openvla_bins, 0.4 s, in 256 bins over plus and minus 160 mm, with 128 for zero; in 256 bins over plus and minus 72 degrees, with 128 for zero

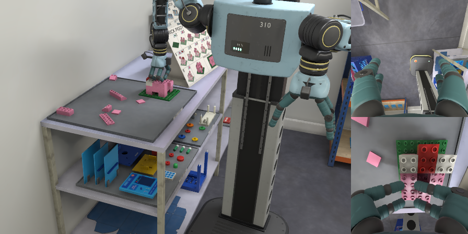R -72 -161 1742, -2 89 45, 39 -41 82, 14, tips 19 -16 107, 19 15 107, -19 15 106, -19 -16 107. L 301 19 896, -2 89 45, -90 -21 38, 112, tips 19 66 131, 19 -66 131, -19 -66 131, -19 66 131. Base. Camera 728, 2 -89 -45

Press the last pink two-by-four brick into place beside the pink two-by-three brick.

129 104 115 128 128 128 39 128 127 129 128 130 129 128 130 130 128 127 129 129 129 127 128 128 128 255 128 128 128 128 128 128 128 128 128 128 128 128 128 128 128
